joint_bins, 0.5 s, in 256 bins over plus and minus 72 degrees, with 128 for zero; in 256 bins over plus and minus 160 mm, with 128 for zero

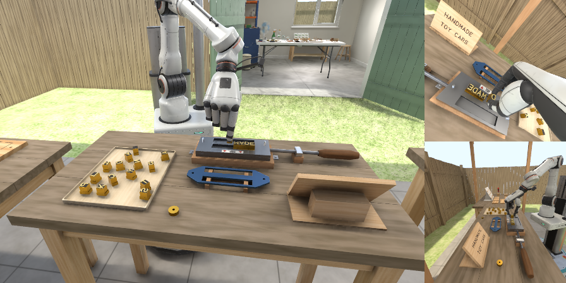R joints -24 -1 115 -47 52 50, 570 156 946, -4 2 -100, 95 -32 -4, 5, tips 22 47 176, 22 84 178, 9 63 89, -15 60 80, -31 60 72. Torso joints 402. Base. Camera 1246 -40 1294, -86 17 -47, 20 98 -1

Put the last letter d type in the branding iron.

129 130 130 128 122 131 0 128 128 128 128 128 128 128 128 128 128 128 128 128 128 128 128 128 128 128
